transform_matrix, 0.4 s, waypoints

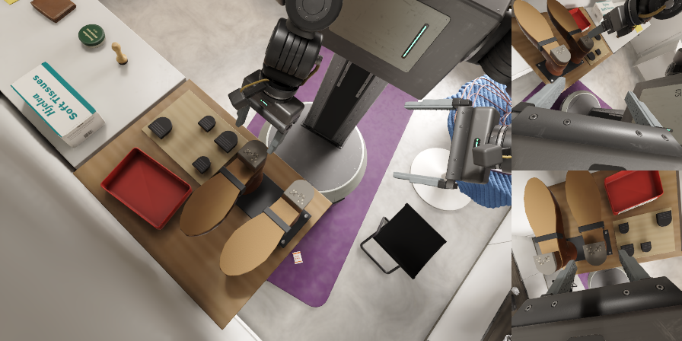R 476 -92 1080, 31 -4 -95, -16 -99 -1, 77. L 385 152 1186, 5 -75 -66, -83 -40 39, 110. Camera 744 35 1686, -31 -13 -94, -55 84 6
right matrix: 0.939 -0.160 0.306 0.476 -0.154 -0.987 -0.042 -0.092 0.309 -0.008 -0.951 1.080; gripper: 0.077
left matrix: 0.559 -0.827 0.052 0.385 -0.529 -0.405 -0.746 0.152 0.638 0.390 -0.664 1.186; gripper: 0.110

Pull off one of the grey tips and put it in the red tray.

right matrix: 0.940 -0.164 0.299 0.475 -0.155 -0.986 -0.054 -0.087 0.304 0.005 -0.953 1.081
left matrix: 0.559 -0.828 0.047 0.363 -0.533 -0.403 -0.744 0.204 0.635 0.391 -0.666 1.204
